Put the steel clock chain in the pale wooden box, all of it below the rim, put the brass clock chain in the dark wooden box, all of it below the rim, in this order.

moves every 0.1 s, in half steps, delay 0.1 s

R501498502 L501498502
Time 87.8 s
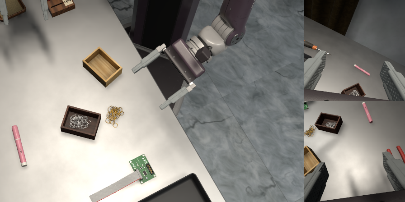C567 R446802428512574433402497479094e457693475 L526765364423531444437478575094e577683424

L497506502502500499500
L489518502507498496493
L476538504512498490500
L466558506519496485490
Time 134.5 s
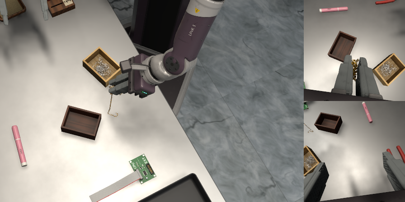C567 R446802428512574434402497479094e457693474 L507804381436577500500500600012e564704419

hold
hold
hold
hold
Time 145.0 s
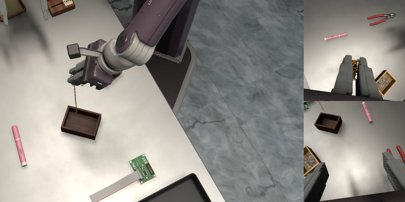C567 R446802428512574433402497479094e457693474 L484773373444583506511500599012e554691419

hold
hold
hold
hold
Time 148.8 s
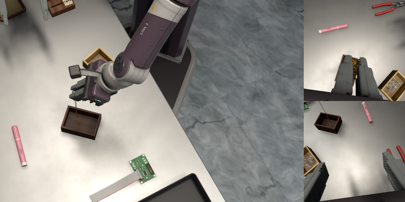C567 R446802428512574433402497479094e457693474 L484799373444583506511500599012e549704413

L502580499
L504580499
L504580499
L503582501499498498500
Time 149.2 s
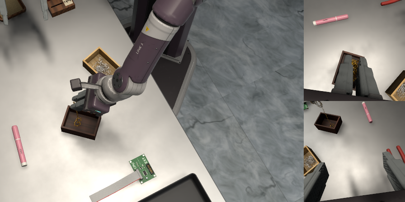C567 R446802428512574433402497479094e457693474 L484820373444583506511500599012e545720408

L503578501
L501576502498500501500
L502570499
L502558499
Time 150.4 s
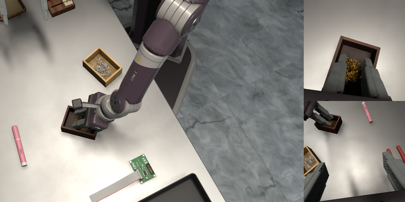C567 R446802428512574433402497479094e457693474 L484846373445583506511500599028e543743405

L501496502
L501484502
L503466501
L507440500
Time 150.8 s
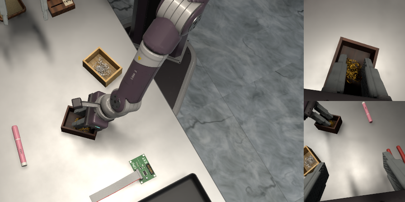C567 R446802427512574434402497479094e457693474 L484843373445583506511500599028e543740405

L514420503500500500514
L533412500e527424511
L553416497500500500518
L565426493
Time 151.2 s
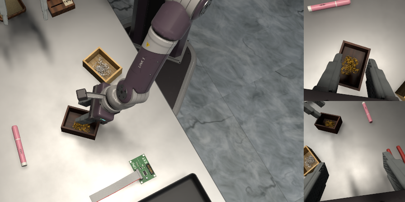C567 R446802428513574433402497479094e457693474 L488827373444583505510501599054e546728407

L566436495502502499505
L553452497
L535470499
L519486500
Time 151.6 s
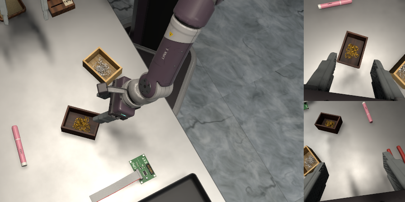C567 R446802428512574433402497479094e457693474 L500815372444583505510501599059e555715409

hold
L502498503
hold
hold
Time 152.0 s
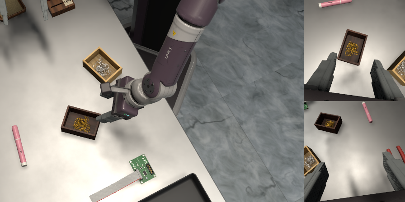C567 R446802427512574434402497479094e457693474 L501814372445583506511500599059e556714409

hold
L503498501
hold
hold
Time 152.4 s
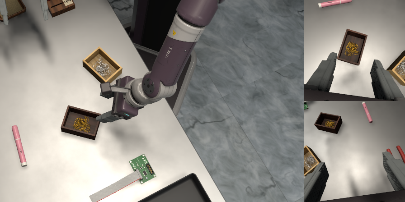C567 R446802428512574433402497479094e457693474 L501814372445583506511500599059e556713409

hold
hold
hold
hold
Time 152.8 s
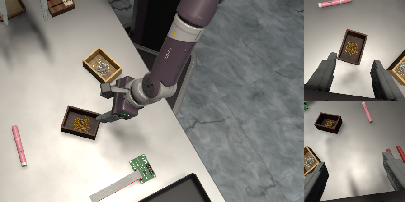C567 R446802428512574433402497479094e457693474 L501814371445583506511500599059e556713409

done
